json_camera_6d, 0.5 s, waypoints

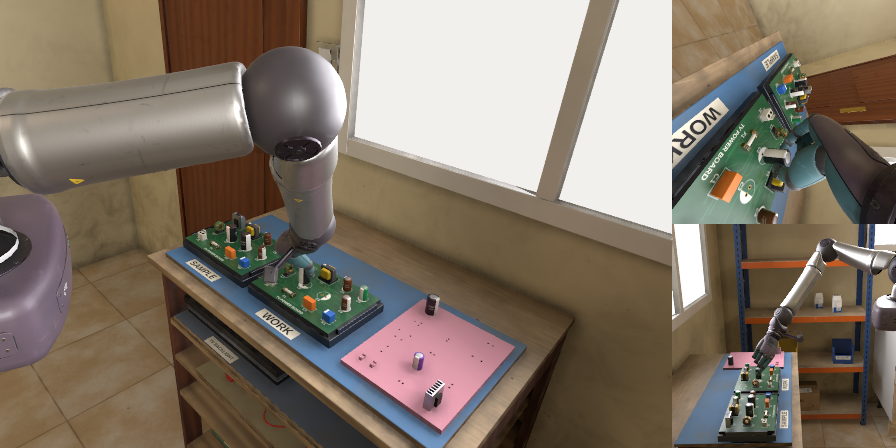R -68 96 964, 30 61 73, -73 -35 59, 10, tips 15 29 124, 15 64 125, 7 45 63, -10 42 56, -22 42 51. Camera 1407, 6 -89 -45
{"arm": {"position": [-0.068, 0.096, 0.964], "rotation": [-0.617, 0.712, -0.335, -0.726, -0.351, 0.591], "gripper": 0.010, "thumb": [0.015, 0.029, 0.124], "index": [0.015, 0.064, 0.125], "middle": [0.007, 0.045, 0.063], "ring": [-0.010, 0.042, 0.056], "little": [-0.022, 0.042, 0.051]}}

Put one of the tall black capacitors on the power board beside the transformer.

{"arm": {"position": [-0.066, 0.099, 0.971], "rotation": [-0.629, 0.706, -0.324, -0.712, -0.357, 0.605], "gripper": 0.000, "thumb": [0.017, 0.039, 0.122], "index": [0.016, 0.055, 0.123], "middle": [0.007, 0.045, 0.063], "ring": [-0.010, 0.043, 0.055], "little": [-0.022, 0.042, 0.051]}}
